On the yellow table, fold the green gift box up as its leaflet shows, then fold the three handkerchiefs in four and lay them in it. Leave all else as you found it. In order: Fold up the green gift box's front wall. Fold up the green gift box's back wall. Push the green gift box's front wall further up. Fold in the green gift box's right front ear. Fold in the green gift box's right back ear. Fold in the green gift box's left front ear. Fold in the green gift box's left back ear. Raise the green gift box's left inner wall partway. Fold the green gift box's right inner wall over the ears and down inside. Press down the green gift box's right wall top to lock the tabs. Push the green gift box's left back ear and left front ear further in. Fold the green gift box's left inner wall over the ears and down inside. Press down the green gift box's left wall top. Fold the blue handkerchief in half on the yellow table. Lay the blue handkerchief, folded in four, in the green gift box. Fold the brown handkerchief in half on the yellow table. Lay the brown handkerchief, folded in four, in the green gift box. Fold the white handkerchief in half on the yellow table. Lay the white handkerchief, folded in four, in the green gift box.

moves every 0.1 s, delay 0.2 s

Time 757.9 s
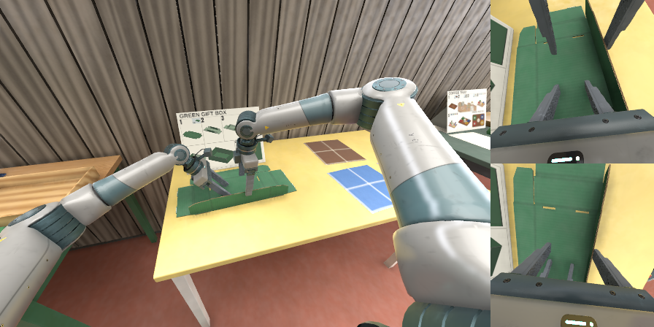C535 R501616374497599510525510404100e583528349 L482628379559579515524500403059e389584303 E483535

hold
hold
R499500505499500500500
R497501510498499500500
R495502515497498499500
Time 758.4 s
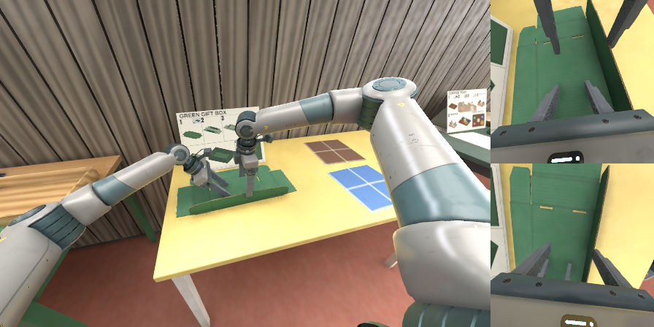C535 R501616374497600509525509404100e583528349 L482628379559579515524500403059e389584303 E483535

R495503516497499499500
R495504516497499499500
R496505514498500499500
R497504512
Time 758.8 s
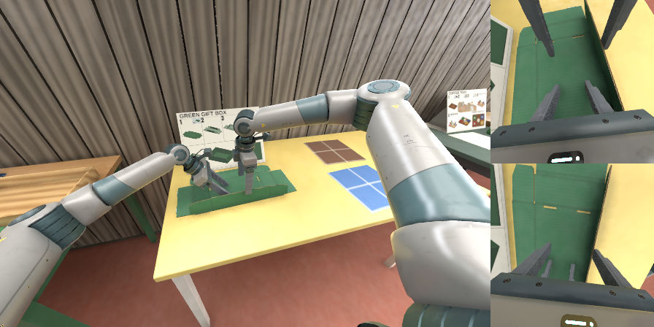C535 R499617378498600505527505404100e579530350 L482628379559579515524500403059e389585303 E483535

R498503510500500500500
R498502507
hold
hold
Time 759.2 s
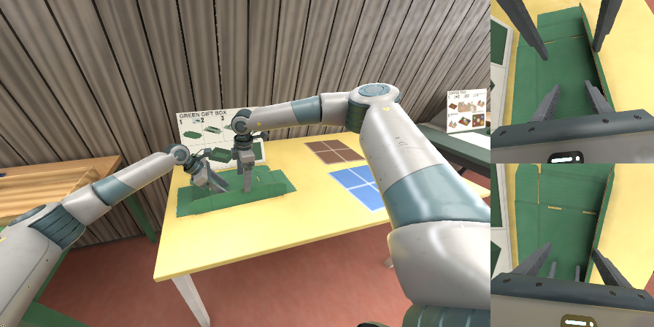C535 R499618381499600503527503404100e577532351 L482628379559579515524500403059e389585303 E483535

hold
hold
hold
hold
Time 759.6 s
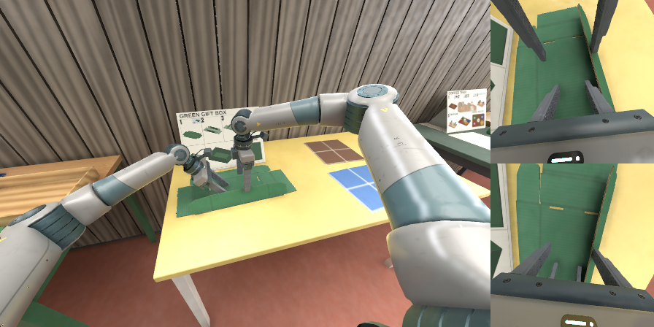C535 R498618382499600503527503404100e577532351 L482628379559579515524500403059e389585303 E483535

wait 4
R501497496
R503494491e502493498
R505493486499500500500
R506493482
R506496480498500499500
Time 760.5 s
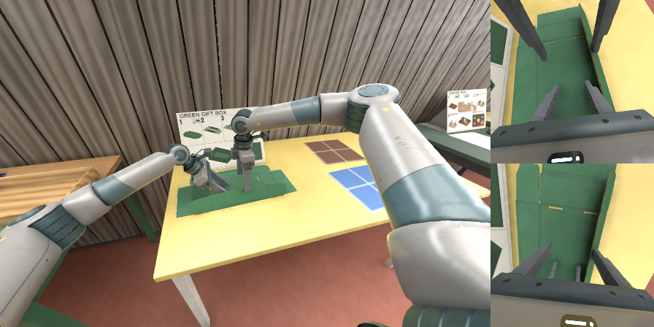C535 R499618380499600503527503404100e578530350 L482628379559579515524500403059e389585303 E483535

R506498480497500499500
R504499485
hold
hold
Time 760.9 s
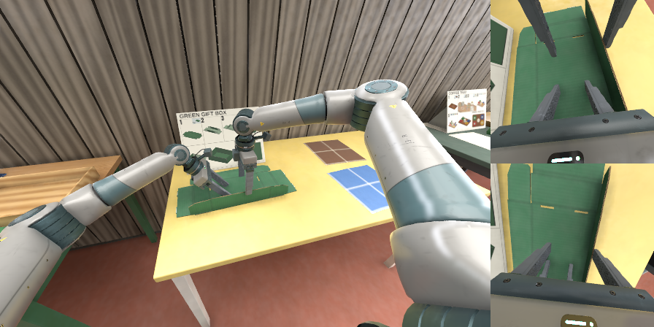C535 R501617374500600501527501404099e580529350 L482629379559579515524500403059e389585303 E483535

hold
hold
hold
hold
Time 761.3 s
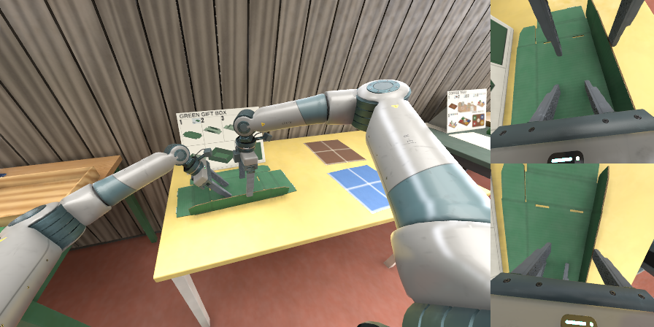C535 R501616373500600500527500404099e581529350 L482629379559579515524500403059e389585303 E483535

R501492500
R501486501
R500484508500499500500
R498488515
R496492524
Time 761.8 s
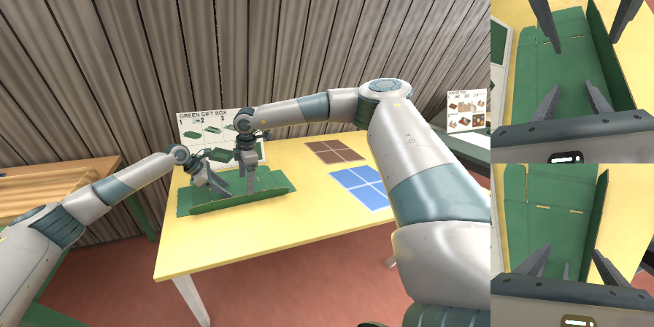C535 R501613374500600500527500404099e581528349 L482629379559579515524500403059e389585303 E483535

R495495529
R494497534
R492500537
R490502539500500499500e471509507
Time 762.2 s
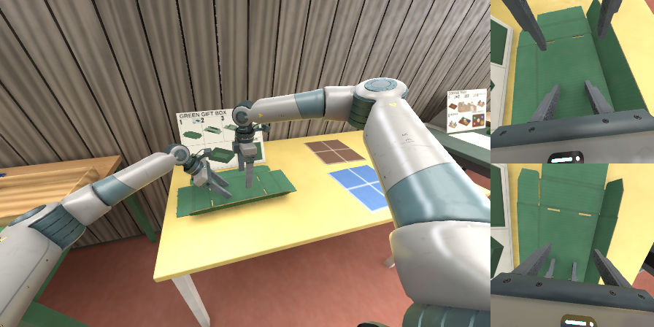C535 R500611382500600499528499404099e577529350 L482629379559579515524500403059e389585303 E483535

R490505541e468510507
R489507540499500499500
R488510539
R487515537499500500500
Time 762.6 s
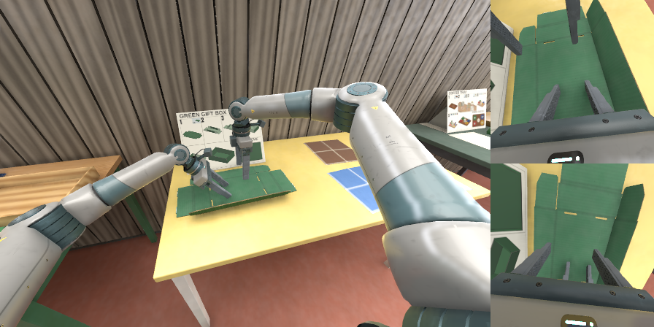C535 R497612395501600498528498404099e568532352 L482628379559579515524500403059e389584303 E483535

R487521534499500500500
R488524527
R491527518499500499500
R494527509
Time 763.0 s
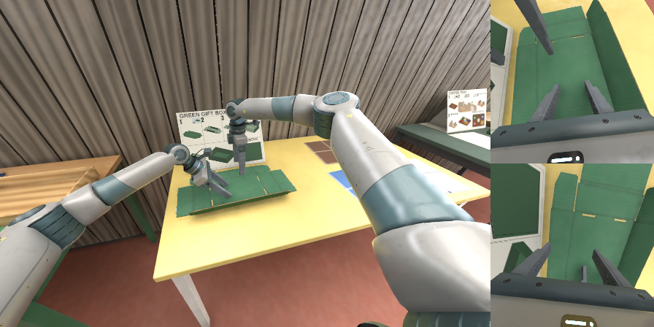C535 R492618406501600496528496404099e557539355 L482628379559579515524500403059e389584303 E483535

R496526504
R498518501
hold
hold
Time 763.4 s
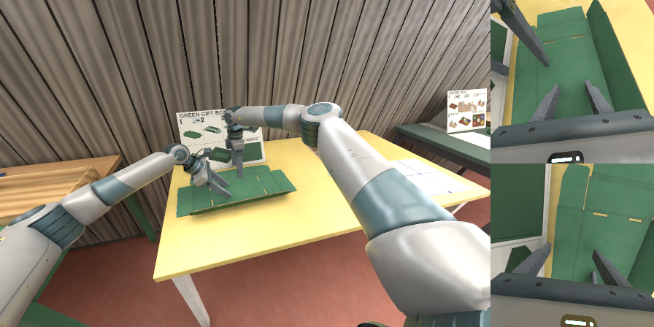C535 R491626409502600495528495404099e552544355 L482628378559579515524500403059e389584303 E483535

R500501500
hold
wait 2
R500502499
R500504499
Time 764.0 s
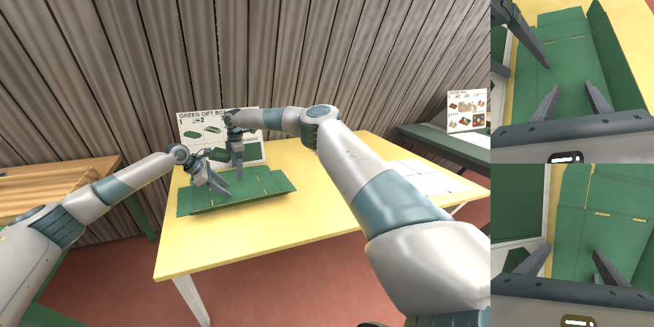C535 R491627409502600495528495404099e552545355 L482628379559579515524500403059e389584303 E483535

R501505500
R501505500
hold
R500503499
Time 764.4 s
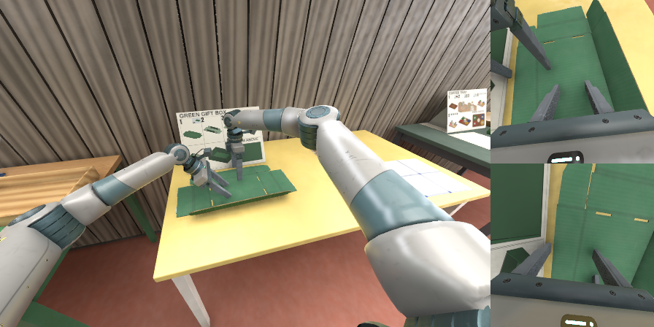C535 R491628409502600495528495404099e552546355 L482628379559579515524500403059e389584303 E483535

R500503499
hold
R500502500
R500502500
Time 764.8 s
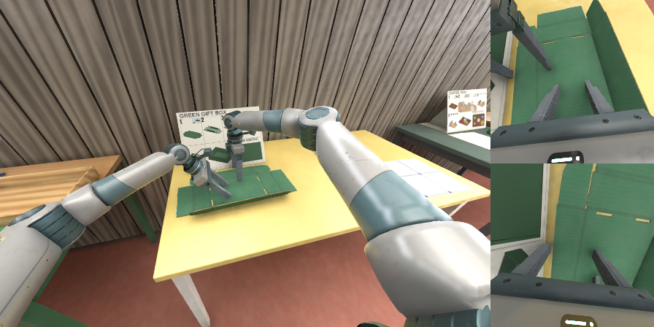C535 R491629409502600495528495404099e552546356 L482628379559579515524500403059e389584303 E483535

R501502500
R501502499
R501502499
R501503499
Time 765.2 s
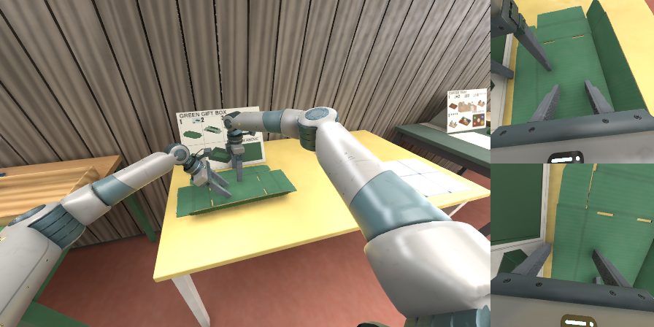C535 R491630409502600496528495404099e552547356 L482628379559579515524500403059e389584303 E483535

R500500500
R501500499
hold
hold
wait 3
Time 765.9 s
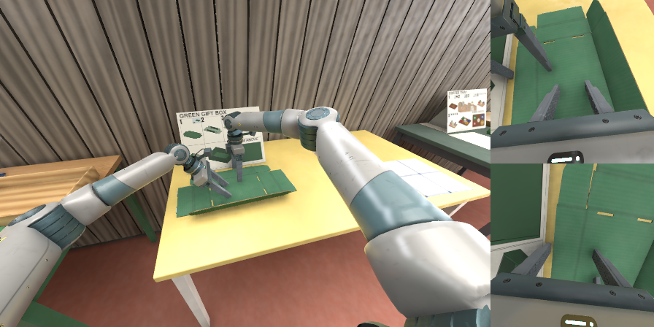C535 R491630409501600496528495404099e552547356 L482628379559579515524500403059e389584303 E483535

R501500498
R501500497
R501500496
R502499496499500500500
R502499496
R502499496
R501499495499500500500
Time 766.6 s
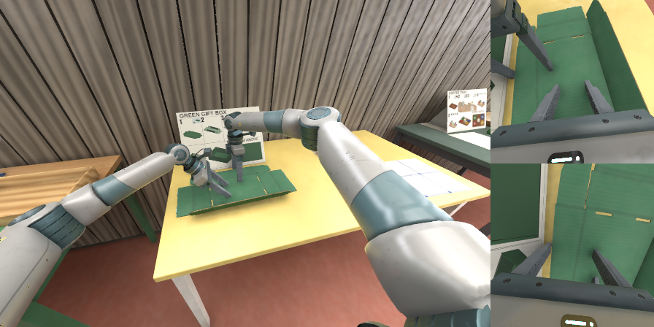C535 R491630408502600495527495404099e553546356 L482628379559579515524500403059e389584303 E483535

hold
R500499496498500499500
R500500496
R500500496
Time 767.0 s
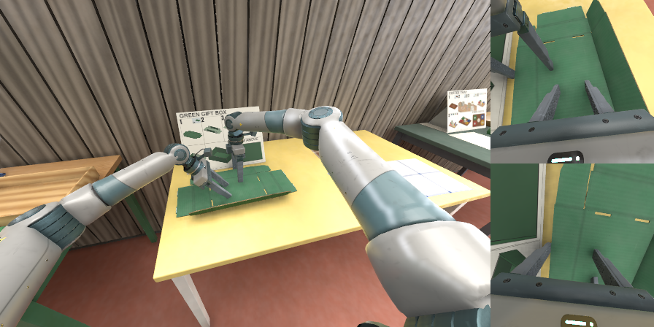C535 R491630407501600495527495404100e554546355 L482628378559579515524500403059e389584303 E483535

hold
R500498495
R501497495498500500500
R500495495
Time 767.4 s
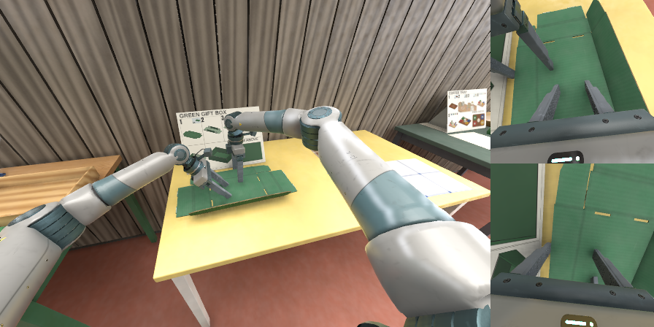C535 R491630407502600495527494404101e553546355 L482628378559579515524500403059e389584303 E483535

R500494495497500500500
R500493495
R500492495497499499500
R500492494497499499500
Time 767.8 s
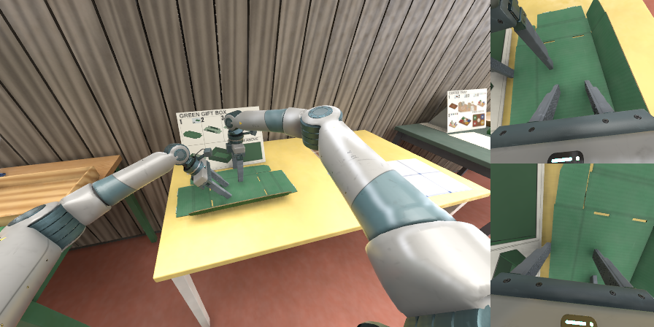C535 R492628407502600493527493404101e553546355 L482628378559579514523500403059e389584303 E483535

R500492494
hold
hold
L501513499
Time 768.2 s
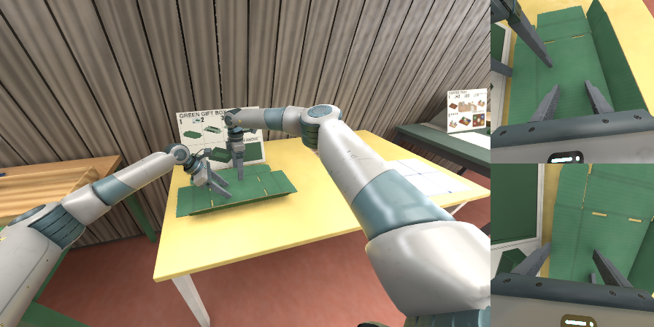C535 R492626406503600492527492404101e553545355 L482628378559579514523500403059e389584303 E483535

R499498496
hold
R499498496498499500500
hold
hold
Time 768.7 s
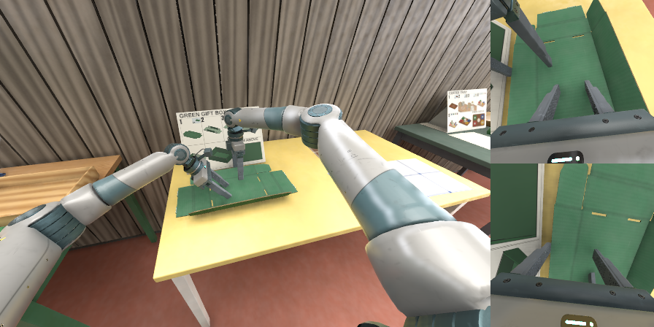C535 R492626406503600492527491404101e552545355 L482628378559579514523500403059e389584303 E483535

hold
R499498495
R499497495497499500500
R499495494496499500500
R500494494495499499500
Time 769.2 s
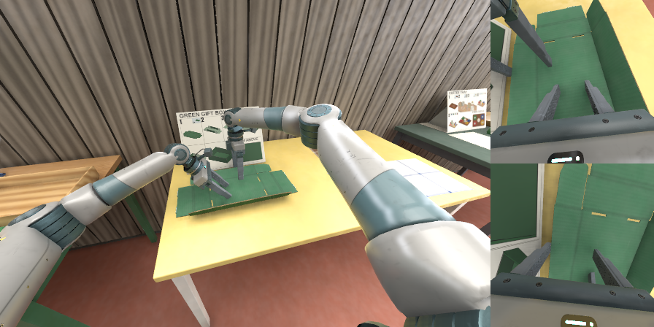C535 R492626406503600491527491404101e552545355 L482628378559579514523500403059e389584303 E483535

R500492493494499499500
R500492493493499498500
R500492492492499498500
R500492493492499498500
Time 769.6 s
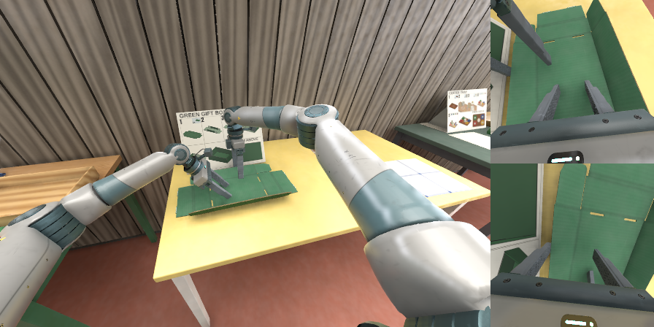C535 R492624406504599487526486405100e549545355 L482628377559579514522500403059e389584303 E483535

R501493496493500499500
R501494496495500499500
R501496495496500499500
hold
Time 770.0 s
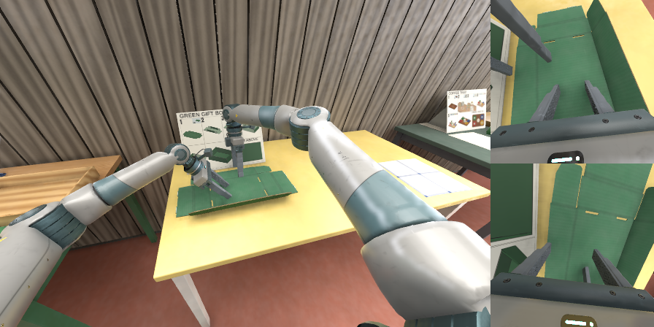C535 R492621404506598479527478406099e545546355 L482628378559579514522500403059e389584303 E483535

R501499498
hold
hold
R500502503503500501500
R499504506505501502500
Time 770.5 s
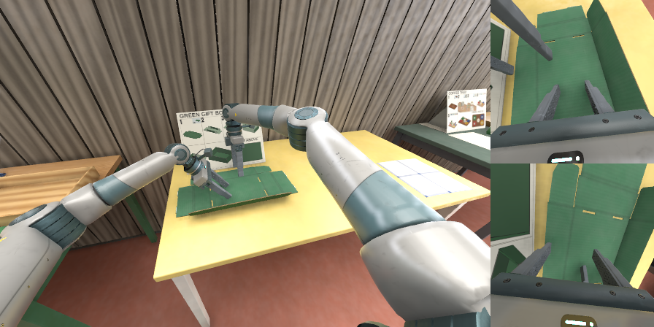C535 R492621403507597477527476407099e544546355 L482628378559579514522500403059e389584303 E483535

R499507509508501502500
R499510510509502502500
R499513509510502503500
R499514507510501503500
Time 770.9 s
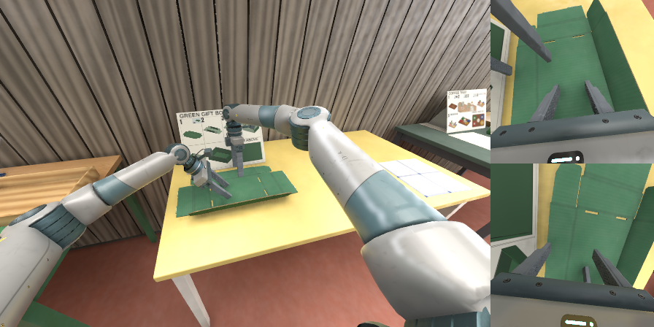C535 R492622405505598482526482405099e547546355 L482628378559579514522500403059e389584303 E483535

R499515505509501503500
R499514503507500502500
R500512502
R500508501
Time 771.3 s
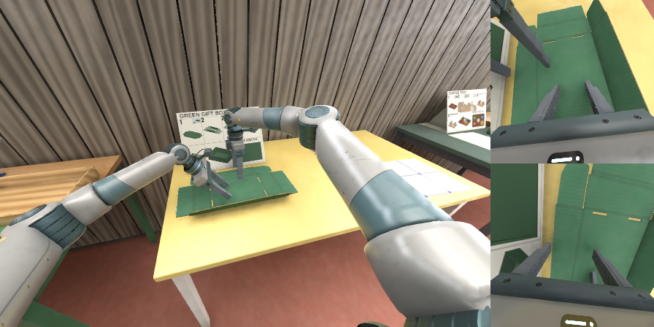C535 R491627408502600493525493403099e553546356 L482628378559579514522500403059e389584303 E483535

hold
R500502500
hold
hold
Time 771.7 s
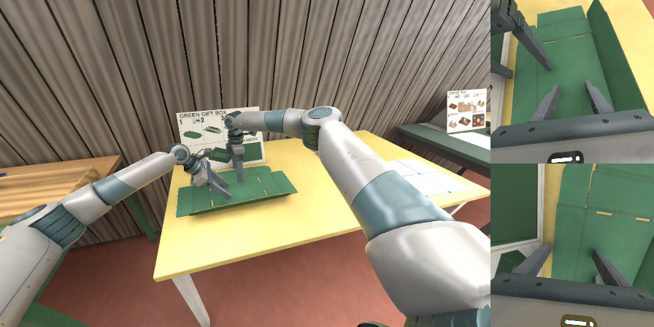C535 R491629408502600496525495403099e553546356 L482628378559579514522500403059e389584303 E483535

hold
R500501499
R501502498
R501503497
R502502497
R501501497
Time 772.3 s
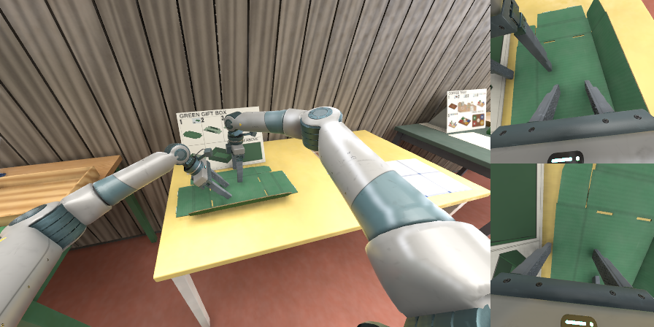C535 R491630407502600496525495403099e554547356 L482628378559579514522500403059e389584303 E483535

R502500496499500500500
hold
R501500496
R501500497
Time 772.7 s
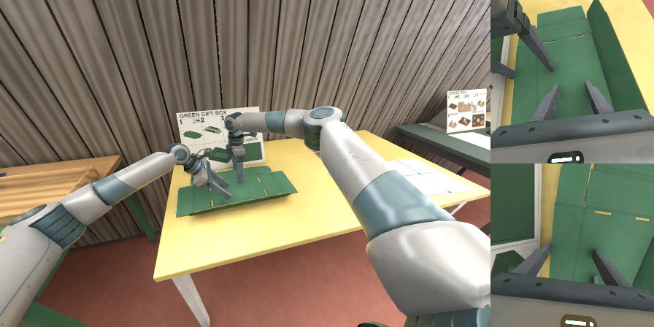C535 R492630407501600496525495403100e555546356 L482628378559579514522500403060e389584303 E483535

hold
R501499497497500499500
R501497497496500499500
R501495497494500498500
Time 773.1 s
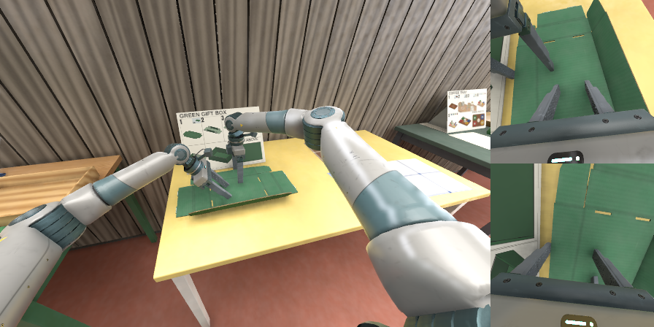C535 R492630407501600495525495403100e555546356 L482628378559579514522500403060e389584303 E483535

R501492496492500498500
R501491496491500498500
R502490495490500497500
R502490494489500497500
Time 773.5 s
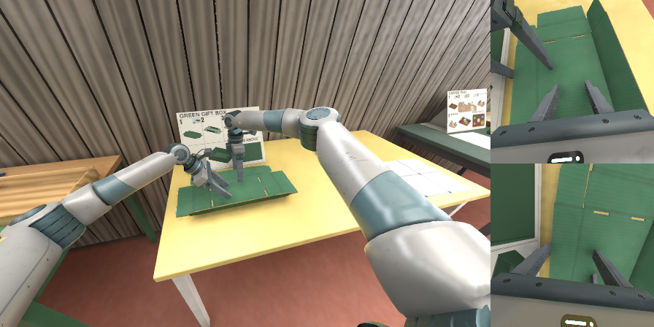C535 R492628406503599489525489404100e551547356 L482628378559579514522500403060e389584303 E483535

R502489494489500497500
R502489494489500497500
R501488493491500497500
R501490493493500498500
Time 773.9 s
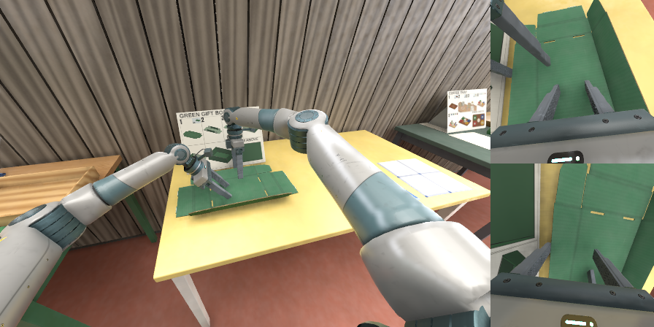C535 R492624406506598479525478406101e543549355 L483628377559579513522500402060e389584303 E483535

hold
hold
hold
hold
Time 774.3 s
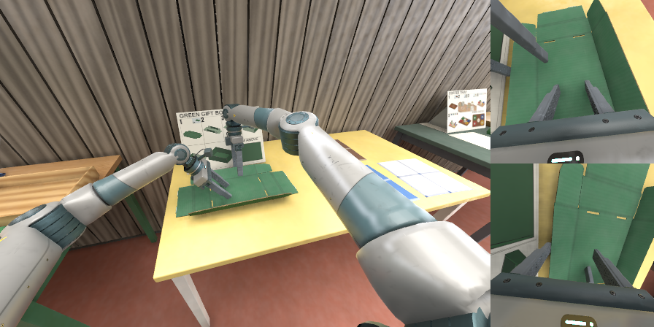C535 R492622406507596475524474407101e538549354 L482628377559579513522500402060e389584303 E483535

R501499495497500499500
R501497494
R501496494496500499500
R502494493495499499500
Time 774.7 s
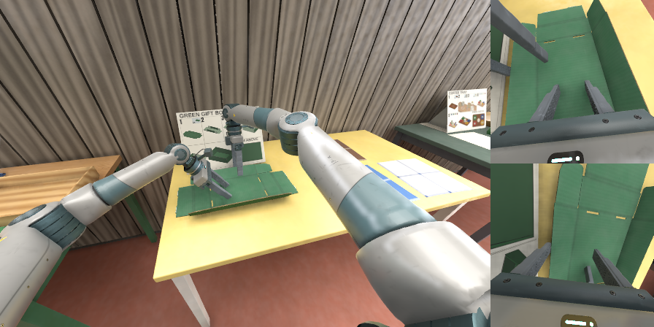C535 R492622406507596474524473407101e537550354 L482628377559579513522500402060e389584303 E483535

R502492492495499499500
R502491491495500499500
R502490490495500499500
R502490490
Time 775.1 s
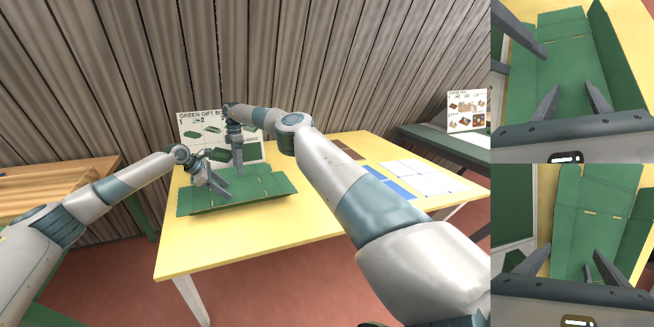C535 R492620405508595471524470408101e535549354 L483628377559579513522500402060e389584303 E483535

R502491490
hold
hold
hold
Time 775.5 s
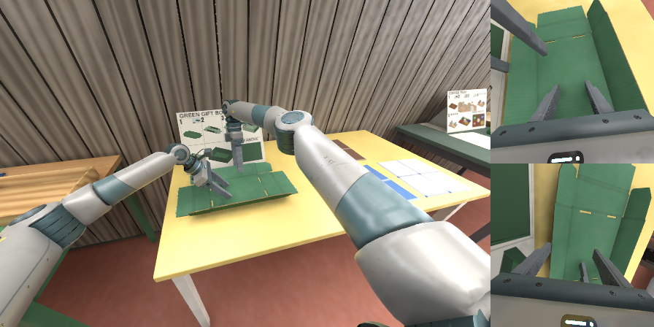C535 R493617403508595469523468408100e535548354 L482628378559579513522500402060e389584303 E483535

hold
R502498492498499500500
R503496489499499500500
R505495485501499501500
